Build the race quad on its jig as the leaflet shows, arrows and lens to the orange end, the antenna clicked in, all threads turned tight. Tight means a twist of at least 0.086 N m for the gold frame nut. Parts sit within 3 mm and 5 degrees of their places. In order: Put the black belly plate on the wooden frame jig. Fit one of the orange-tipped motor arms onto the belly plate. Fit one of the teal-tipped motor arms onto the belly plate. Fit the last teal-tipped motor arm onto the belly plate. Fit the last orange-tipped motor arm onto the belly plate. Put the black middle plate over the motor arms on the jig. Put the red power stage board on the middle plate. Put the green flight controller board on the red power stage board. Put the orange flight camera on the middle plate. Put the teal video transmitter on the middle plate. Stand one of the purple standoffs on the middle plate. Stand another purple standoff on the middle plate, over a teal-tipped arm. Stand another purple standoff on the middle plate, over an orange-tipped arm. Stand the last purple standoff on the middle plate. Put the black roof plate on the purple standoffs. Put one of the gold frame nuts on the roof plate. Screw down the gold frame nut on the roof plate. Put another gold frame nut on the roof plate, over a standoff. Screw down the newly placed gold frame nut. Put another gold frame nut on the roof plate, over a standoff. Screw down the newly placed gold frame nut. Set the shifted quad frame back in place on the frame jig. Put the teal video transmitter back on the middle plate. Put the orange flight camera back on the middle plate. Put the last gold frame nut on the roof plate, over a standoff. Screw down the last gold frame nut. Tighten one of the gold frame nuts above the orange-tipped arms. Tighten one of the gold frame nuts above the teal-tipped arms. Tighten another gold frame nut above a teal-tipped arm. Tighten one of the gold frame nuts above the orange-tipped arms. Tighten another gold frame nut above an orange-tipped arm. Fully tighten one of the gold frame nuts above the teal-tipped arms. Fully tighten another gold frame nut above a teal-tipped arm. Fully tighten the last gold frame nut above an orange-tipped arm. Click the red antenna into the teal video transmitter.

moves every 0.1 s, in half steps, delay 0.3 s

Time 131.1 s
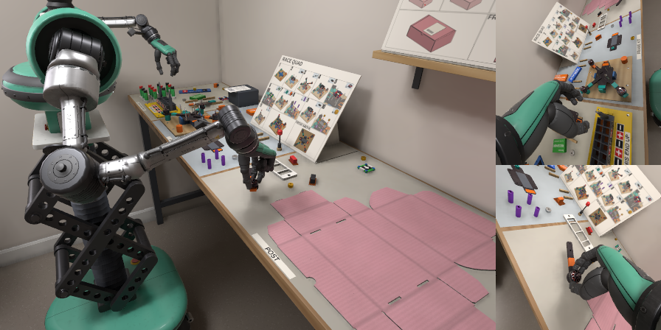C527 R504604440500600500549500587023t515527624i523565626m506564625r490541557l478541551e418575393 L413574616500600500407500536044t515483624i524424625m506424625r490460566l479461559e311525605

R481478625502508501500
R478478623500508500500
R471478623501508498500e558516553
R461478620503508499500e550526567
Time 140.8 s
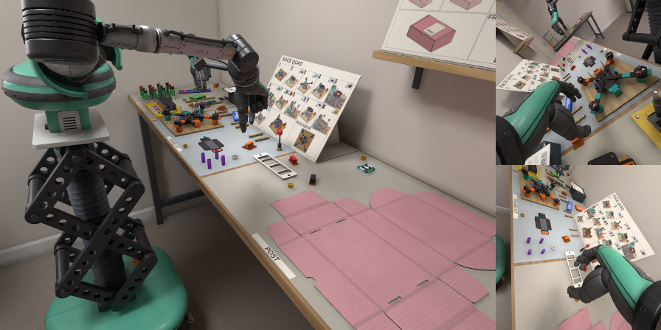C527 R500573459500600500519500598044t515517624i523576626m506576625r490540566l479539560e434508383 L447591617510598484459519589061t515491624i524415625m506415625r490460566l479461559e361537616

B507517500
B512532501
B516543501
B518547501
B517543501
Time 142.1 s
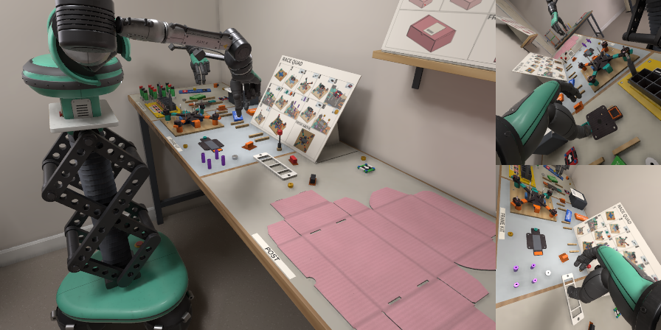C527 R496573487500600500519500598044t515517624i523576626m506576625r490540566l479539560e431508411 L442591645510598484459519589061t515491624i524415625m506415625r490460566l479461559e357537644

hold
hold
hold
L500500500
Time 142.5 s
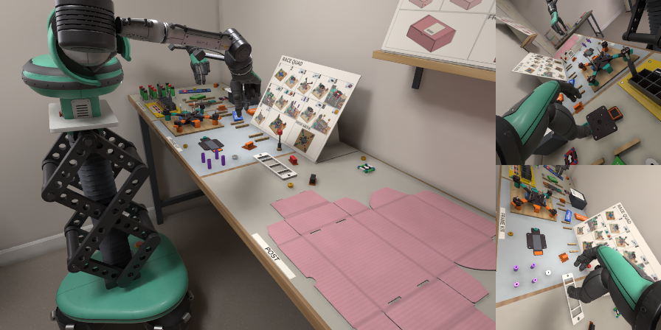C527 R496573487500600500519500598044t515517624i523576626m506576625r490540566l479539560e431508410 L442591646510598483459519589061t515491624i524415625m506415625r490460566l479461559e357537644

L499510502
L499520502
L500538500
L498554499
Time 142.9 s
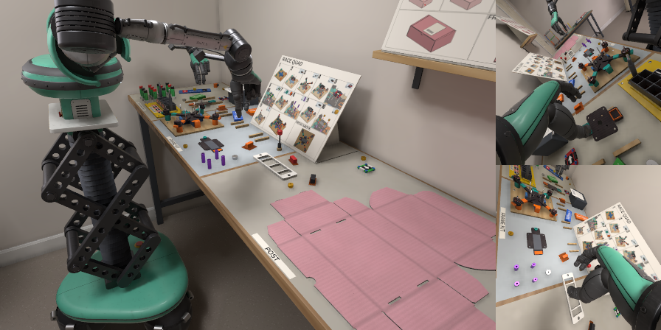C527 R496573487500600500519500598044t515517624i523576626m506576625r490540566l479539560e431508410 L442591645510598484459519589061t515491624i524415625m506415625r490460566l479461559e357537644

L498564499
L500562500
L500548500
L499534497502498501500
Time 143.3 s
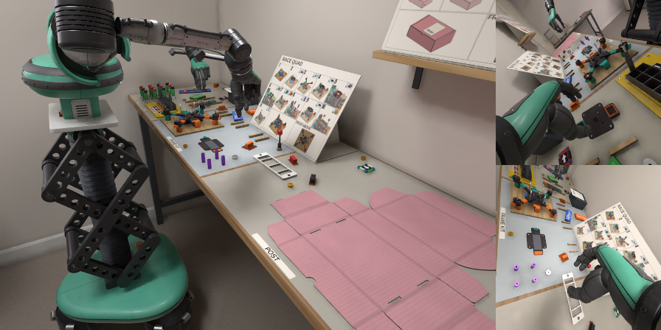C527 R496573487500600500519500598044t515517624i523576626m506576625r490540566l479539560e431508410 L442599645509598484459519589061t515491624i524415625m506415625r490460566l479461559e358540643

L499524497
L502520497500500500500
L502518497
L502514497
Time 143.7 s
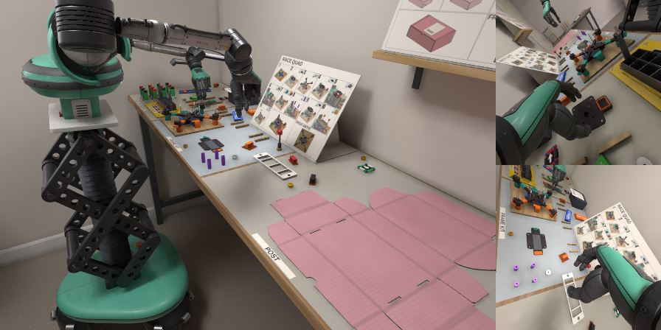C527 R496573487500600500519500598044t515517624i523576626m506576625r490540566l479539560e431508410 L442610645509598484458518589061t515491624i524415625m506415625r490460566l479461559e359544642

L501508498
L500502500
hold
hold
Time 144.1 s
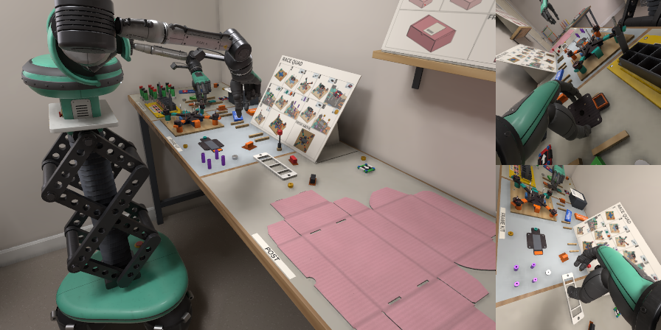C527 R496573487500600500519500598044t515517624i523576626m506576625r490540566l479539560e431508410 L442614644509598484458518589061t515491624i524415625m506415625r490460566l479461559e361546641

hold
hold
L499498502
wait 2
L500500500
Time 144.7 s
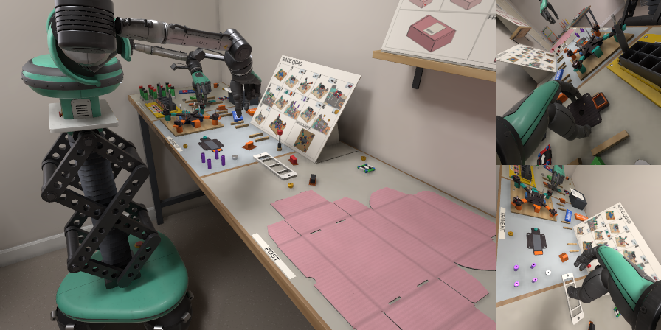C527 R496573487500600500519500598044t515517624i523576626m506576625r490540566l479539560e431508410 L442614644509598484458518589061t515491624i524415625m506415625r490460566l479461559e361546641

hold
hold
L501504498e504494500
L502506497
L503504499
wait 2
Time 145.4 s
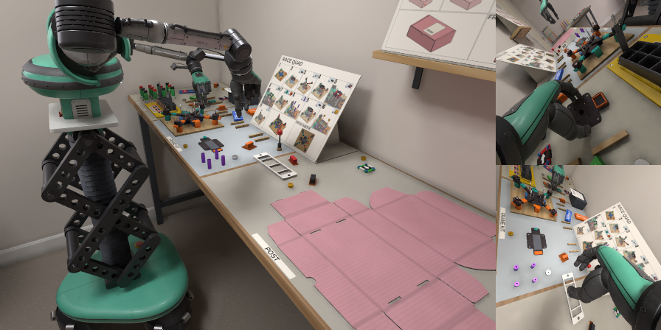C527 R496573487500600500519500598044t515517624i523576626m506576625r490540566l479539560e431508410 L442614644509598484458518589061t515491624i524415625m506415625r490460566l479461559e361546641

hold
L501502498t499500500
L501500498
L501498498
L501500498
